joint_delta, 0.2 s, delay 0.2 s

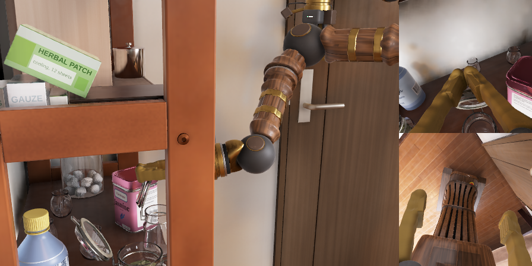R joints 119 5 83 81 118 90 -105, 428 46 333, 0 0 -100, 0 -100 0, 100. L joints 93 -2 -52 103 -164 -63 53, 495 621 158, 75 64 -16, 65 -76 0, 0. Torso joints 326. Camera -39 1127 429, 60 -76 -26, -78 -62 0

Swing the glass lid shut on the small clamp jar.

R501500501499501501499500 L423440459546526493587501 T499
